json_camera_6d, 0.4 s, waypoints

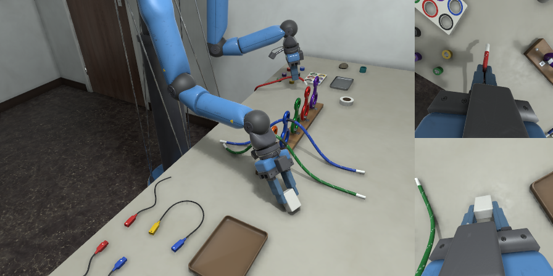R 226 163 892, 40 92 5, -80 37 -47, 39. L 404 -283 1450, 27 80 53, -5 57 -82, 8. Base. Camera 1442, -6 -82 -56
{"right": {"position": [0.226, 0.163, 0.892], "rotation": [0.445, -0.144, -0.884, -0.802, 0.374, -0.465], "gripper": 0.039}, "left": {"position": [0.404, -0.283, 1.450], "rotation": [0.962, -0.192, -0.196, -0.054, 0.567, -0.822], "gripper": 0.008}, "base": [0.000, 0.000, 0.000]}

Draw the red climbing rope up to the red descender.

{"right": {"position": [0.220, 0.168, 0.906], "rotation": [0.445, -0.145, -0.884, -0.802, 0.374, -0.465], "gripper": 0.001}, "left": {"position": [0.404, -0.283, 1.450], "rotation": [0.962, -0.192, -0.196, -0.054, 0.567, -0.822], "gripper": 0.000}, "base": [0.000, 0.000, 0.000]}
